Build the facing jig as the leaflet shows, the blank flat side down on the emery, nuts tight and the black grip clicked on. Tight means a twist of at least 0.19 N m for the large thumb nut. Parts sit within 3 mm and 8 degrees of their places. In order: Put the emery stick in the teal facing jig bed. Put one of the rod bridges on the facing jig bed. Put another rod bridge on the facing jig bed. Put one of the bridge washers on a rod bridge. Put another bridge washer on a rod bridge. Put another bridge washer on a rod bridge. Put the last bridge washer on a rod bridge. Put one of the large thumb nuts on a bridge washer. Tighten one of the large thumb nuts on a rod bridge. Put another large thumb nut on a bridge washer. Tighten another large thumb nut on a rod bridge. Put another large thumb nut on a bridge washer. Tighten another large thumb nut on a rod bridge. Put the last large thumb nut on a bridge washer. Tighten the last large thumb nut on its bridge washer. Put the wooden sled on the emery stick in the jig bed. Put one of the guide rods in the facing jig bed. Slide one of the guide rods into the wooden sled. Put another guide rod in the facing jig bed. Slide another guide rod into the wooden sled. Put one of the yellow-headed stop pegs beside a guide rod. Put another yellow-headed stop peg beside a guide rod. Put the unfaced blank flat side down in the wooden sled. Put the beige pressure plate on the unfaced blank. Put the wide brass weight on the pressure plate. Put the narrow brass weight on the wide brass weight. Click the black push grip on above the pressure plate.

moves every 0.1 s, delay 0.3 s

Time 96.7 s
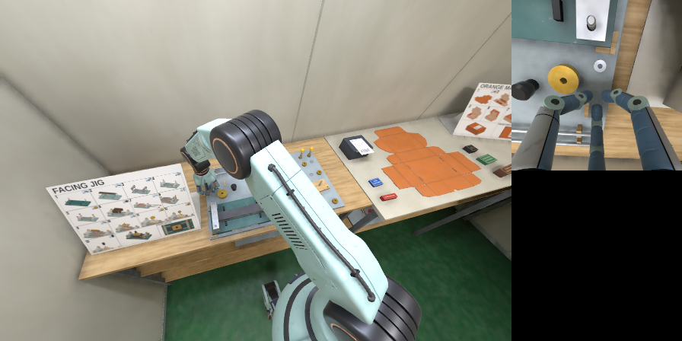C553 R447672352500600500402500518016t500484646i514508646m487508646e497555306

R507498476
R499504477
R495507484
R495507493
R497504497
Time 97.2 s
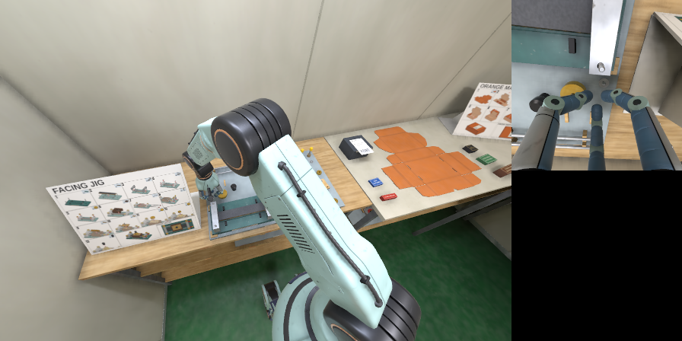C553 R451670343500600500402500518016t500484646i514508646m487508646e498547302

R499501499
hold
hold
hold
hold
R499500500
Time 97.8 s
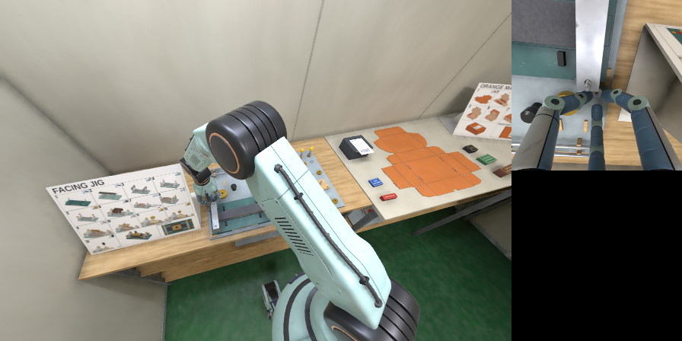C553 R450672341500600500402500518016t500484646i514508646m487508646e497548302

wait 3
R500502500
R500504500
R500507500
R500509500
R500508500
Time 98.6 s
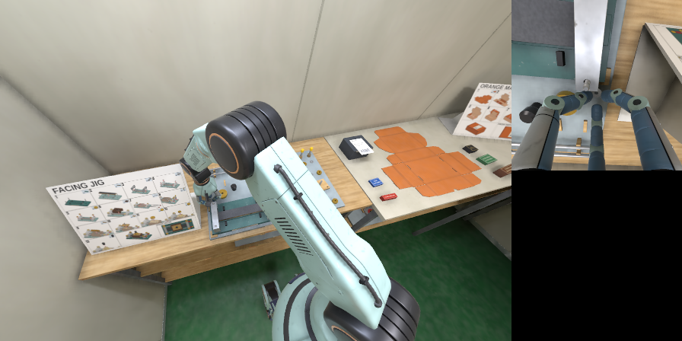C553 R449673341500600500402500518016t500484646i514508646m487508646e497549302

R500505501
R500502504
R499501507
R498500510
R497500512
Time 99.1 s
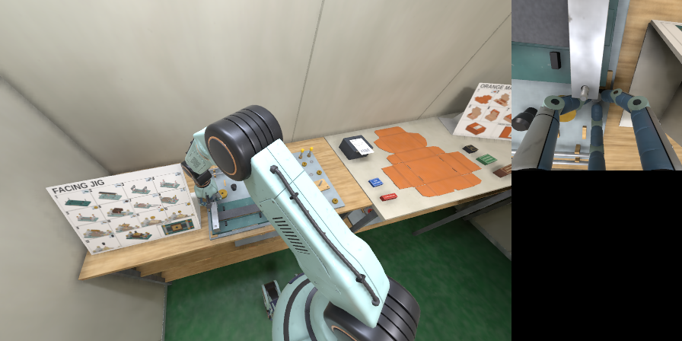C553 R449676341500600500402500518016t500484646i514508646m487508646e496551303

R497500514
R498500514
R497500514
R497500513
R498500510
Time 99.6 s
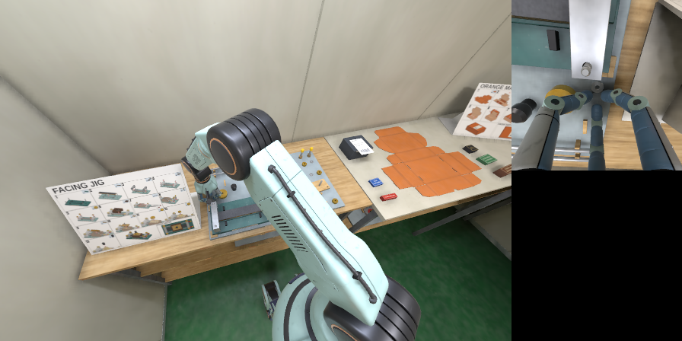C553 R448676347500600500402500518016t500484646i514508646m487508646e496555306

R499498507
R499495504
R500492501
R500492500
R500494500
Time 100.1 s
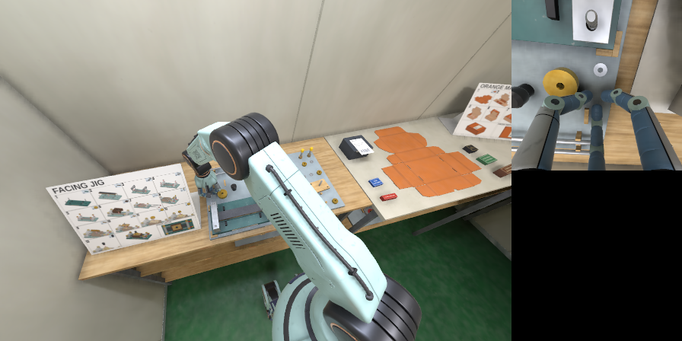C553 R447676353500600500402500518016t500484646i514508646m487508646e496557307

R500496500
R500498500
hold
hold
hold
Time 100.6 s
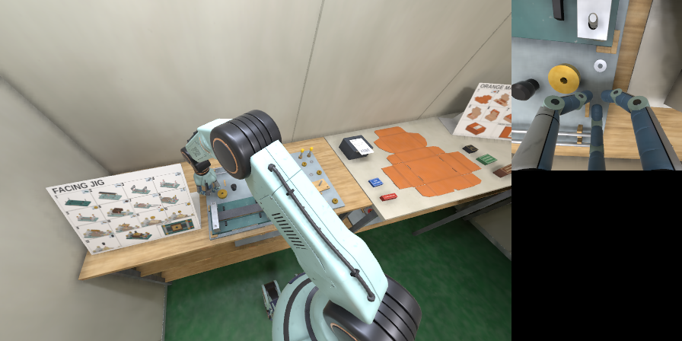C553 R447672353500600500402500518016t500484646i514508646m487508646e496555307

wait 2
R503497499
R506494496
R511492489
R513493481
R507498476
R499505476
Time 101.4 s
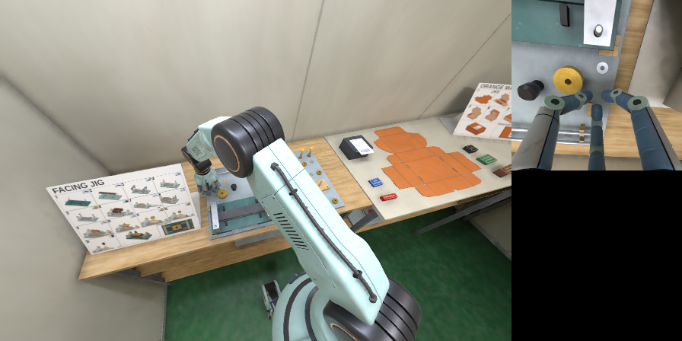C553 R450670350500600500402500518016t500484646i514508646m487508646e498551305

R495507484
R495506493
R497504498
R498502499
hold
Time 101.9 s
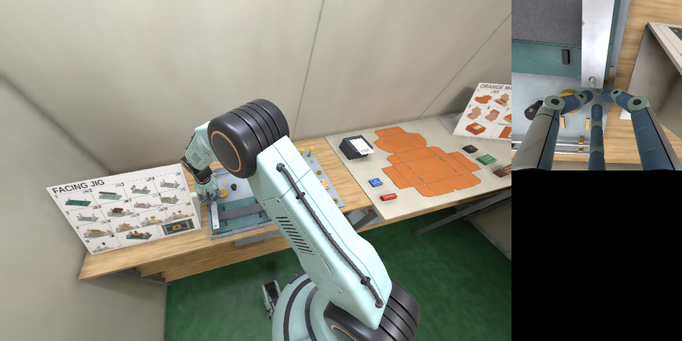C553 R450672341500600500402500518016t500484646i514508646m487508646e498548302

hold
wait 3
R500502500
R501504500
R501506500
R501508500
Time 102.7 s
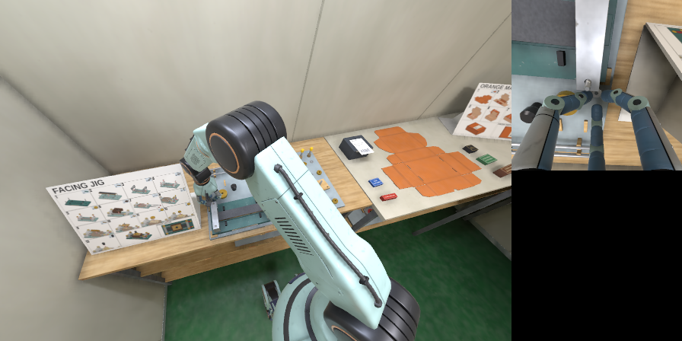C553 R449673341500600500402500518016t500484646i514508646m487508646e497548302

R500508500
R500506501
R499503504
R499500507
R498500510
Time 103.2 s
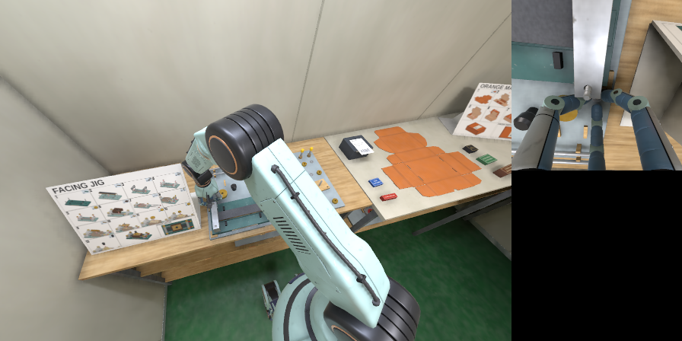C553 R450676341500600500402500518016t500484646i514508646m487508646e496551303

R497500512
R497500514
R497500514
R497500514
R498500513
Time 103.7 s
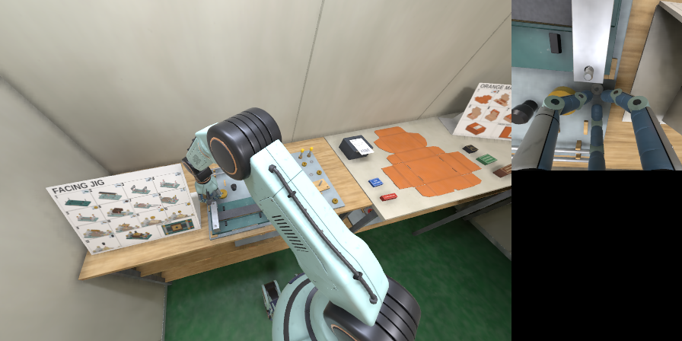C553 R449676347500600500402500518016t500484646i514508646m487508646e496554305

R498499510
R498498507
R499495504
R500492502
R500492501
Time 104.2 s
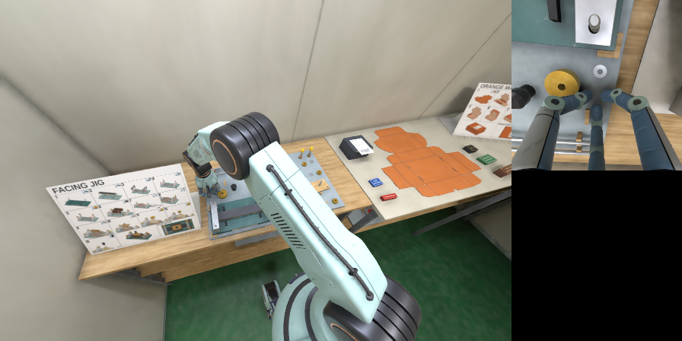C553 R447676353500600500402500518016t500484646i514508646m487508646e496557307

R500494500
R500496499
hold
hold
hold
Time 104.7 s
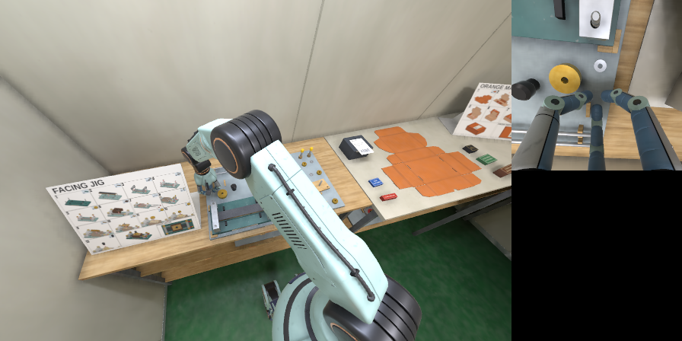C553 R447672353500600500402500518016t500484646i514508646m487508646e496555307

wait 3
R503497499500501500500
R506494497
R511492489500502500500
R514493481500504500500
R508498476500505500500
R499505477500505500500
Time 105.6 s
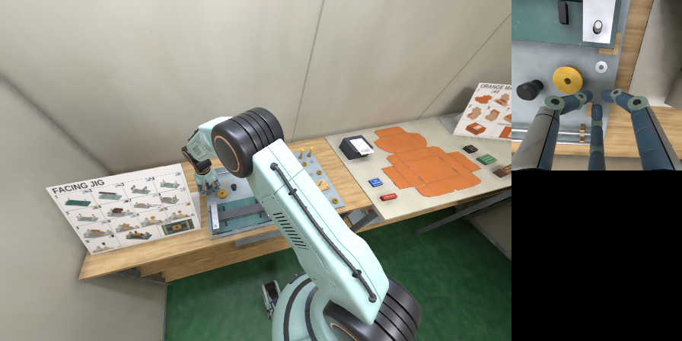C553 R450670351500600500402500520016t500484646i514508646m487508646e498551305

R494507485
R495506492
R497504498499501500500
hold
hold
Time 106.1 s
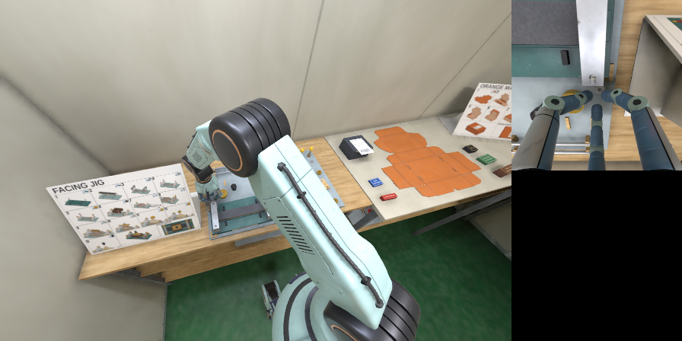C553 R451672342500600500403500526016t500484646i514508646m487508646e498548302

R500500499
hold
hold
hold
R500502500
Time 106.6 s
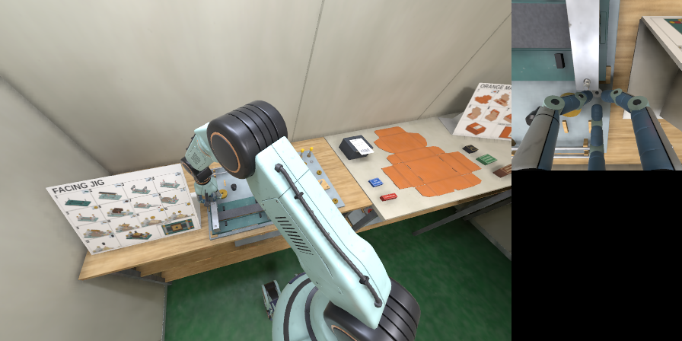C553 R450672341500600500404500527016t500484646i514508646m487508646e497548302

R500504500
R499506500
R500508500
R500508500
R500506501
R499502503
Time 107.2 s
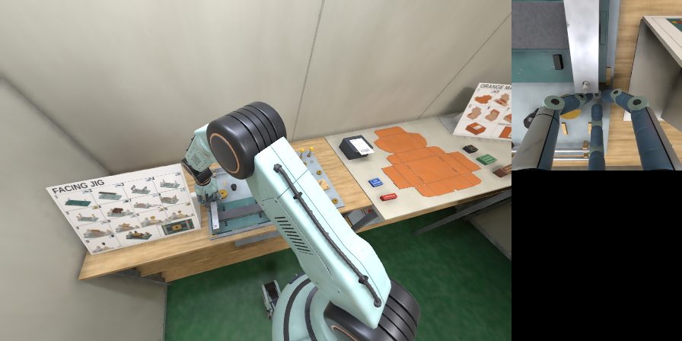C553 R450674341500600500404500527016t500484646i514508646m487508646e497550303

R499500506
R498500510
R497501513
R497501514
R497500514
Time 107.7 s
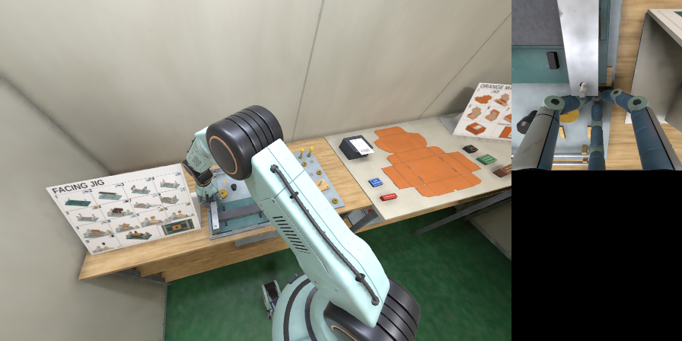C553 R449676344500600499404500527016t500484646i514508646m487508646e496552304

R497499514
R498500513
R498499511
R498498507501500500500
R499495503
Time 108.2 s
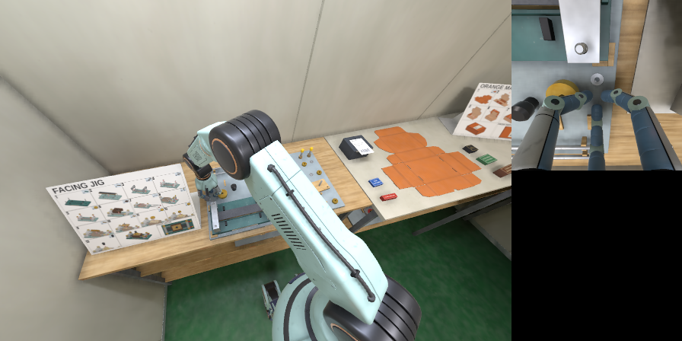C553 R448676351500600499404500527016t500484646i514508646m487508646e496556307

R500492501
R500492500
R500494500
R500496500
hold
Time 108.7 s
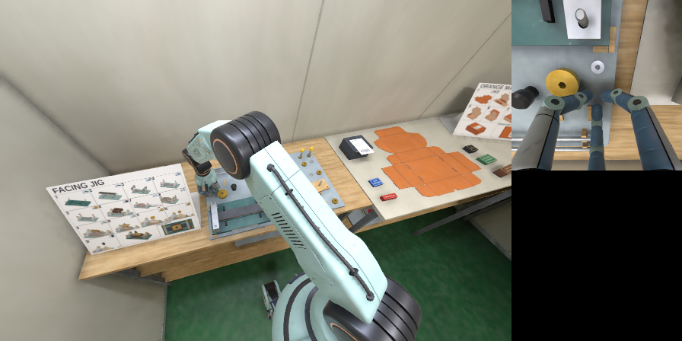C553 R447673353500600500404500527016t500484646i514508646m487508646e496556307

hold
hold
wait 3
R503497499
R506494496
R511492489
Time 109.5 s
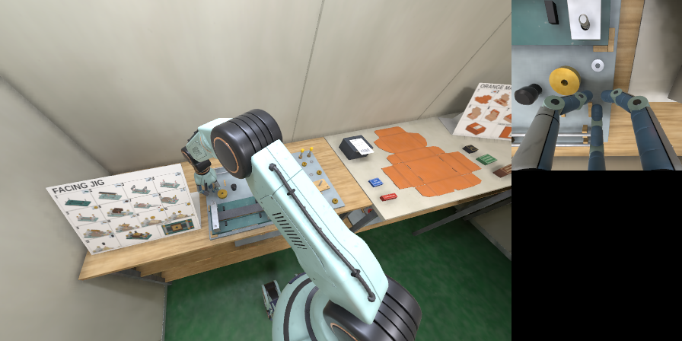C553 R447672353500600500404500527016t500484646i514508646m487508646e497555307

R513493481
R507499476
R498505477
R494507484
R495506492
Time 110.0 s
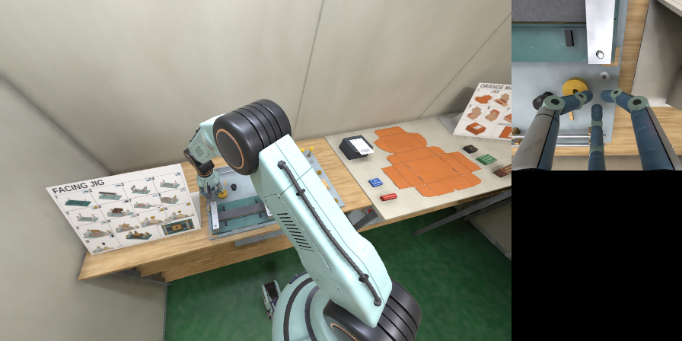C553 R452670346500600500404500527016t500484646i514508646m487508646e499548303

hold
R499501500
R499501500
hold
hold
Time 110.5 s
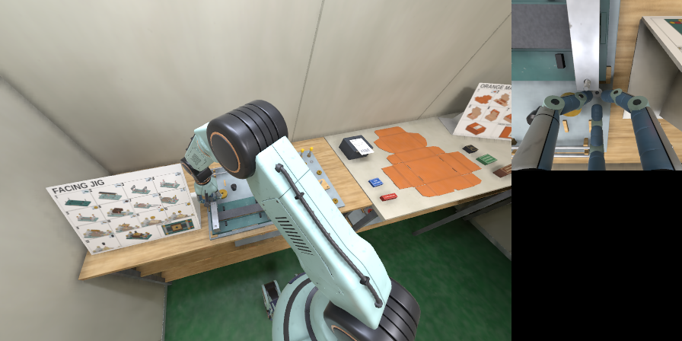C553 R450672341500600500404500527016t500484646i514508646m487508646e497548302

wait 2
R500501500
R500504499
R500507499
R500508500
R500508501
R500506501
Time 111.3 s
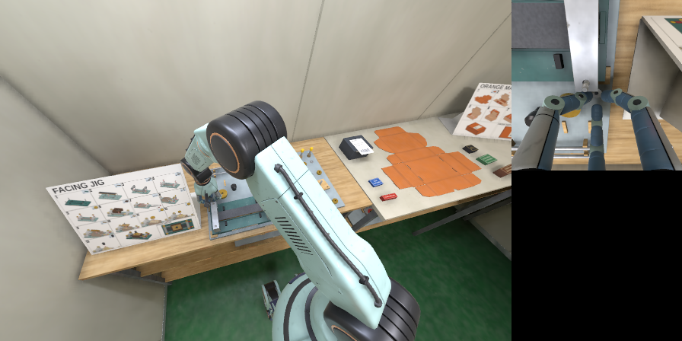C553 R450673341500600500404500527016t500484646i514508646m487508646e497549302

R500503503
R499501506
R498500510
R497500513
R497500514
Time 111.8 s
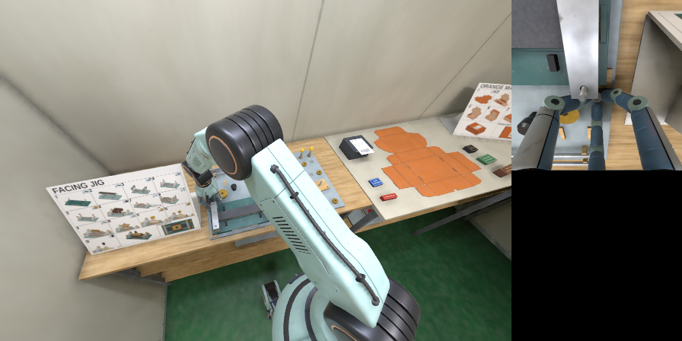C553 R450676342500600500404500527016t500484646i514508646m487508646e496551304

R497500514
R497500514
R497500513
R498499510
R499498507
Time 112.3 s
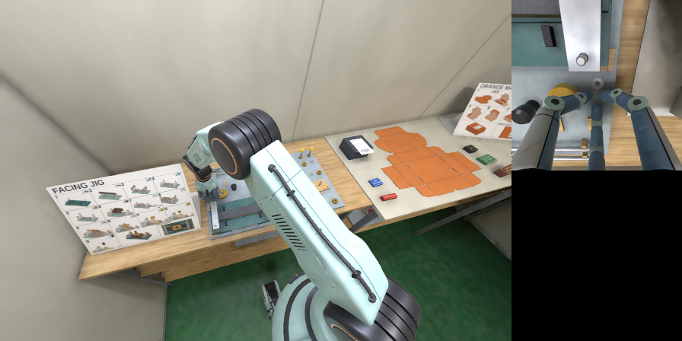C553 R448676349500600500404500527016t500484646i514508646m487508646e496556307

R500495504
R500492501
R500492500
R500494500
R500496500
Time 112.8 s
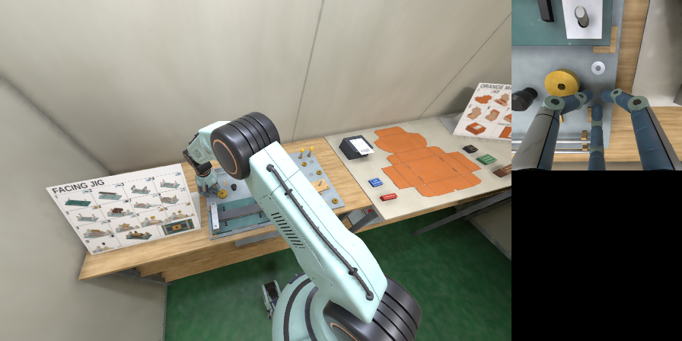C553 R448675353500600500404500527016t500484646i514508646m487508646e496556307

hold
hold
R500500500
hold
hold
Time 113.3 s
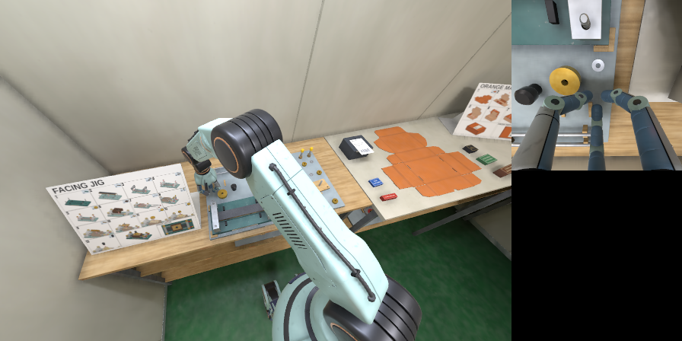C553 R447672353500600500404500527016t500484646i514508646m487508646e497555307

hold
R503497499
R506494496
R511492489
R513493481
R507498476
R498504476
R494507484
R495507492
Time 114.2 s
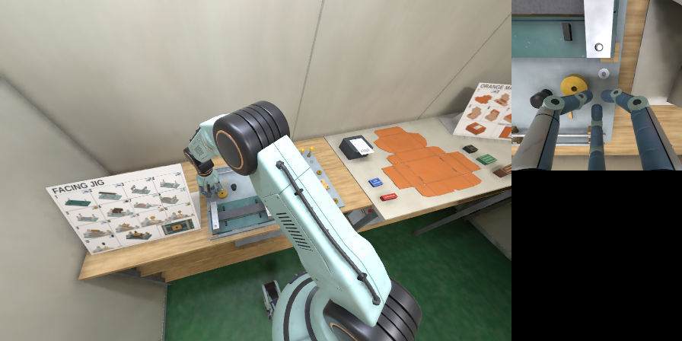C553 R452669347500600500404500527016t500484646i514508646m487508646e499548303

R497504498
R498501500
hold
R500500499
hold
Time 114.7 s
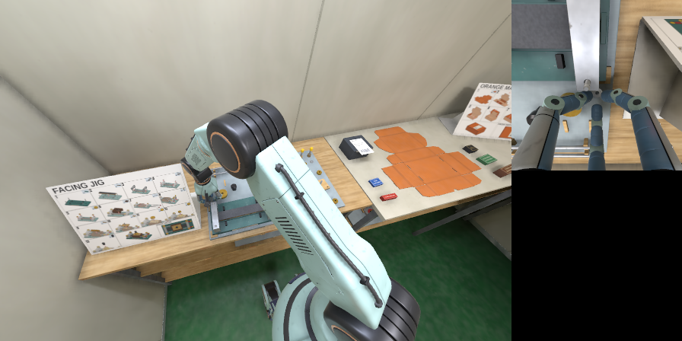C553 R450672341500600500404500527016t500484646i514508646m487508646e497548302

R500500500
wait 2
R500502500
R500504500
R500507500
R500508500
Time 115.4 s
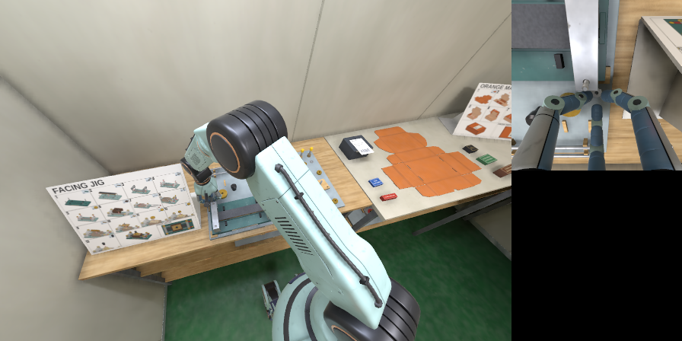C553 R450672341500600500404500527016t500484646i514508646m487508646e497548302

R500508500
R500506501
R500503504
R499501507
R498500510
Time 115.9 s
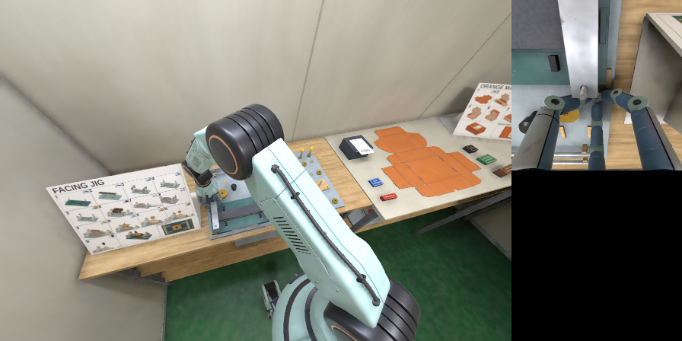C553 R450676341500600500404500527016t500484646i514508646m487508646e496551303

R497500512
R497500514
R497500514
R497500514
R497500513
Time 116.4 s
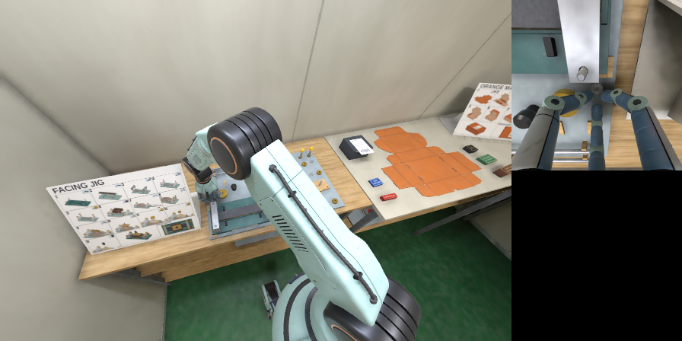C553 R449676347500600500404500527016t500484646i514508646m487508646e496554305

R498499510
R499498507
R500495504
R500492502
R500492500
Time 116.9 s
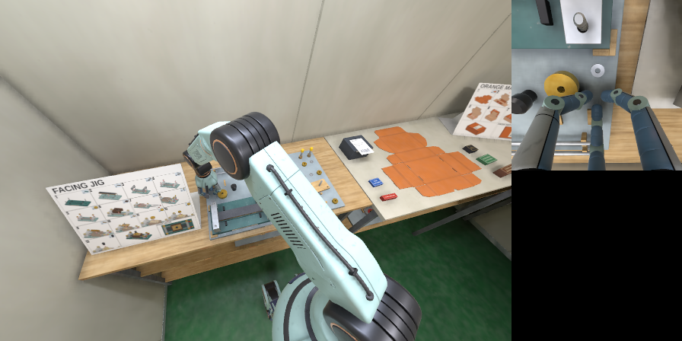C553 R447676353500600500404500527016t500484646i514508646m487508646e496557308

R500494500
R500496500
hold
hold
R500500500
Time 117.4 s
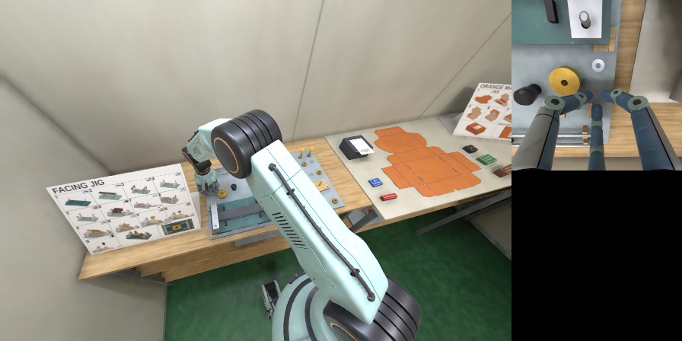C553 R447672354500600500404500527016t500484646i514508646m487508646e497555307

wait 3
R503497499
R506494496
R511492488
R513493481
R507499476
R498505476
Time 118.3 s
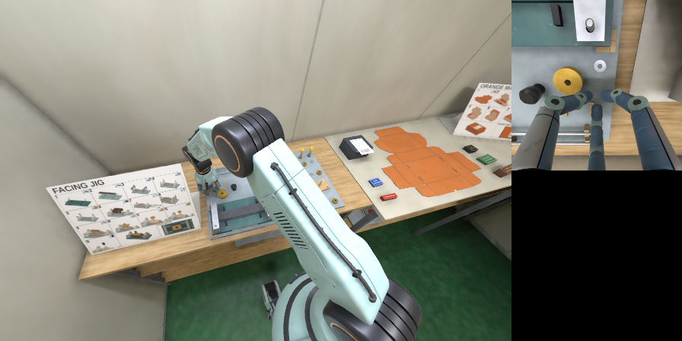C553 R450670351500600500404500527016t500484646i514508646m487508646e498551305

R494506483
R495506492
R497504497
hold
R499500500
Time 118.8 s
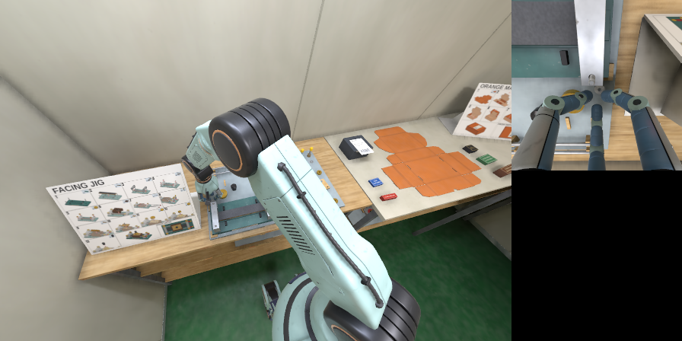C553 R451672342500600500404500527016t500484646i514508646m487508646e498548302

hold
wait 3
R500502500
R500504500
R500507500
R500508500
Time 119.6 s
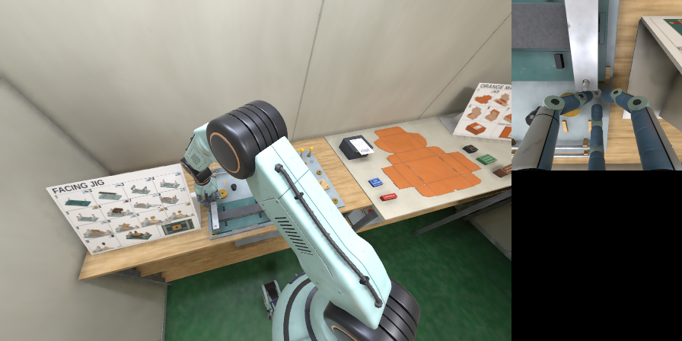C553 R450672341500600500404500527016t500484646i514508646m487508646e497548302

R500508500
R500506501
R500503504
R499501507
R498500510
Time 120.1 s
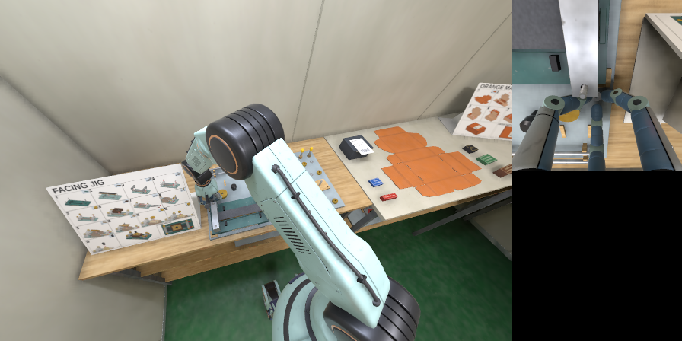C553 R450676341500600500404500527016t500484646i514508646m487508646e496551303

R498500512
R497500514
R497500514
R497500514
R497500513
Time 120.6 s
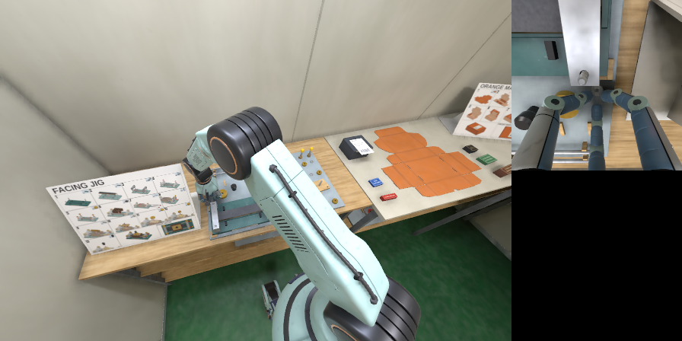C553 R449676346500600500404500527016t500484646i514508646m487508646e496554305

R498499510
R498498508
R499495504
R500492501
R500492500
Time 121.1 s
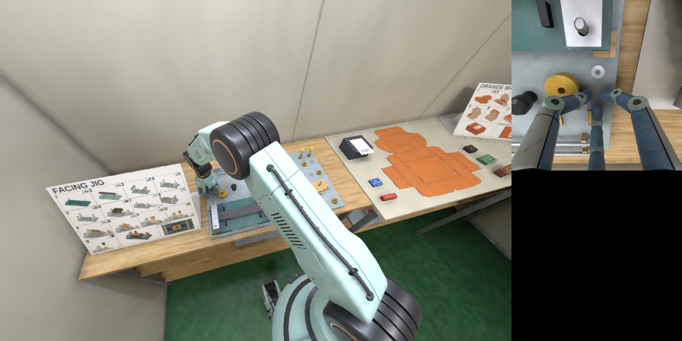C553 R448676353500600500404500527016t500484646i514508646m487508646e496557308

R500494500
hold
R500498500
hold
hold
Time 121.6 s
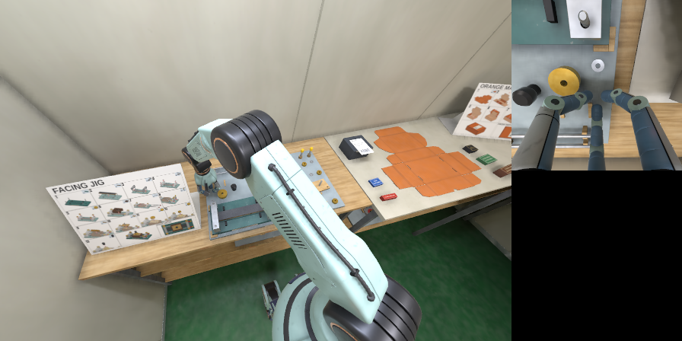C553 R447673354500600500404500527016t500484646i514508646m487508646e497555307

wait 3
R503499500
R507497500
R511495500
R513495500
R512496499
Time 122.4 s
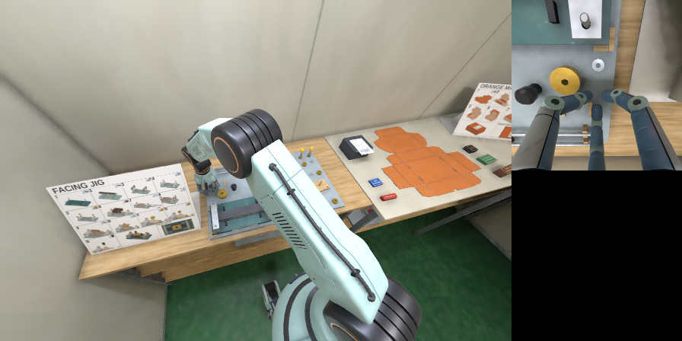C553 R448672353500600500404500527016t500484646i514508646m487508646e498554307

R510498499
R506499500
hold
hold
hold
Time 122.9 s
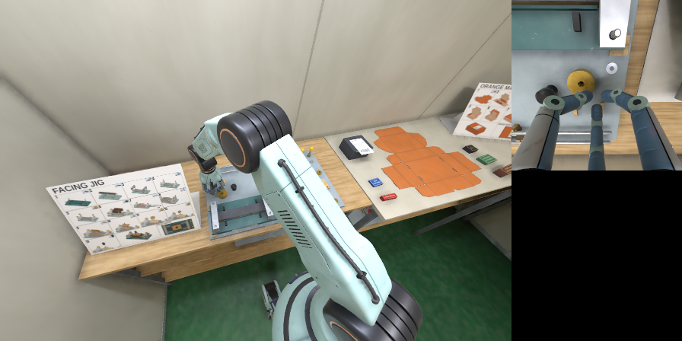C553 R454670353500600500404500527016t500484646i514508646m487508646e501550307

Rt500496502i503502502m497502502
Rt500481506i516509506m483510506
Rt500457506i537521506m463521506
Rt500449501i549528499m453527500
Rt500458496i543525494m457524494
Rt500472493i526515493m473515493
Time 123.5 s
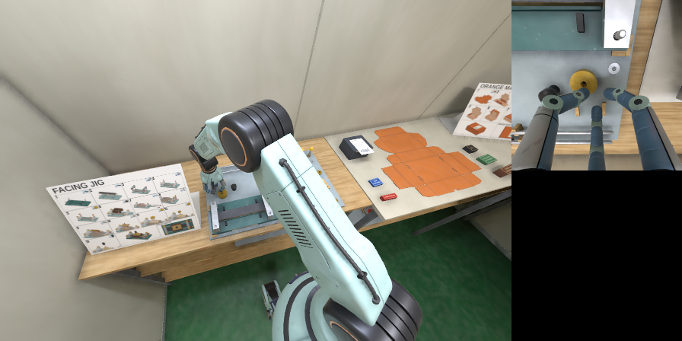C553 R454670353500600500404500527051t500465652i528516652m472517652e501550307

Rt500484495
hold
hold
Rt500504500i498499500m502499500
Rt500514505i486492505m514492505
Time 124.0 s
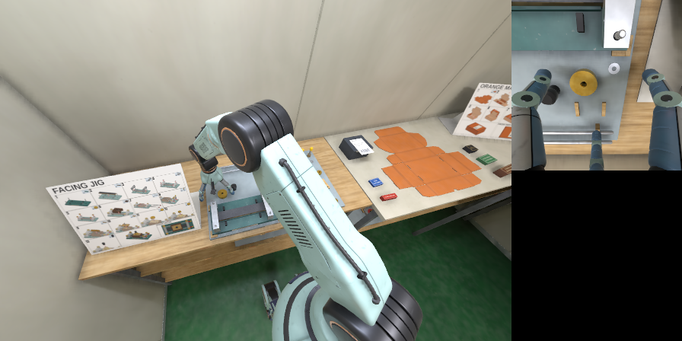C553 R454670353500600500404500527142t500417647i570540647m429540647e501550307

Rt500520506
Rt500520505i486492504m514492504
Rt500521504i486492503m514492503
Rt500521502i486492502m514492502
Rt500521501i486492501m514492501
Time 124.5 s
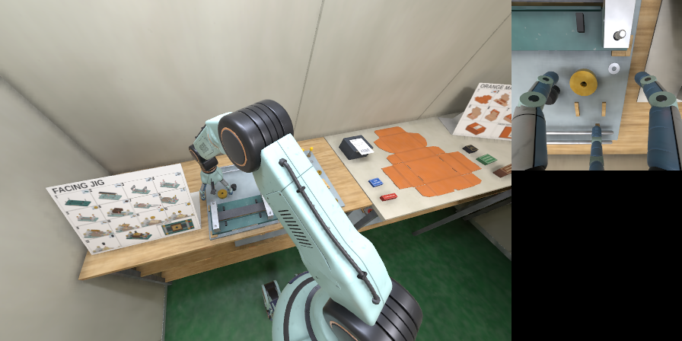C553 R454670353500600500404500527112t500438652i556532651m444532651e501550307

Rt500516499i486492500m514492500
Rt500512498i486492499m514492499
Rt500510498i486492499m514492499
Rt500510497i486492498m514492498
Rt500509496i489494497m512493497
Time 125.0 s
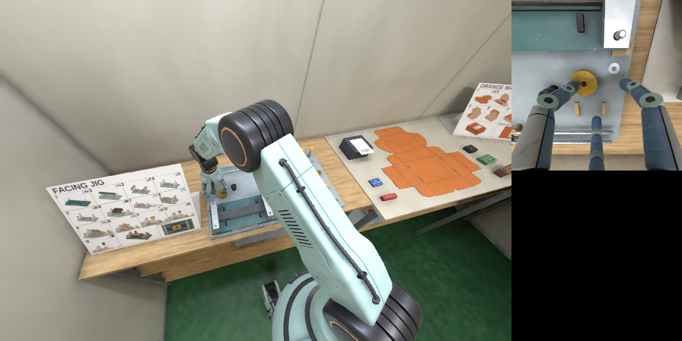C553 R454670353500600500404500527066t500464653i537521652m462521652e501550307

Rt500498494i501501493m499501493
R502496501t500495490i502501482m498502482
R507491503500501500500t500494485i504502484
R518487507500504500500t500498487i501501489m499501489
R530485512500506500500t500503492i495497496m505497496
